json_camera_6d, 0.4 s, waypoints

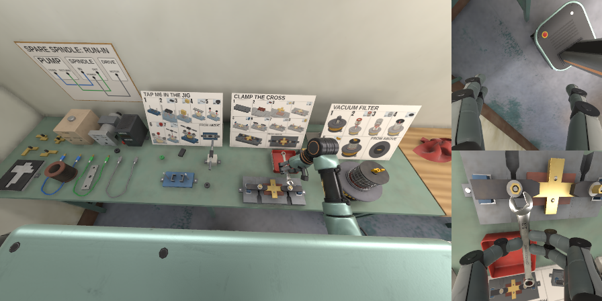R 291 100 720, -17 47 87, -98 -9 -15, 8, tips 0 -14 130, 12 11 131, -12 10 131. L -328 420 654, 0 54 84, 75 56 -36, 126, tips 0 75 145, 12 -74 147, -12 -74 147. Base. Camera 1609, 0 -54 -84
{"right": {"position": [0.291, 0.100, 0.720], "rotation": [-0.006, 0.879, -0.476, -0.985, -0.087, -0.149], "gripper": 0.008, "thumb": [0.000, -0.014, 0.130], "index": [0.012, 0.011, 0.131], "middle": [-0.012, 0.010, 0.131]}, "left": {"position": [-0.328, 0.420, 0.654], "rotation": [0.667, -0.628, 0.401, 0.745, 0.562, -0.360], "gripper": 0.126, "thumb": [0.000, 0.075, 0.145], "index": [0.012, -0.074, 0.147], "middle": [-0.012, -0.074, 0.147]}, "base": [0.000, 0.000, 0.000]}

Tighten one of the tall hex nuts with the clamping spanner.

{"right": {"position": [0.291, 0.105, 0.728], "rotation": [-0.006, 0.879, -0.477, -0.985, -0.087, -0.149], "gripper": 0.000, "thumb": [0.000, -0.004, 0.124], "index": [0.012, 0.002, 0.126], "middle": [-0.012, 0.001, 0.125]}, "left": {"position": [-0.328, 0.420, 0.654], "rotation": [0.667, -0.628, 0.402, 0.745, 0.562, -0.359], "gripper": 0.126, "thumb": [0.000, 0.075, 0.145], "index": [0.012, -0.074, 0.147], "middle": [-0.012, -0.074, 0.147]}, "base": [0.000, 0.000, 0.000]}
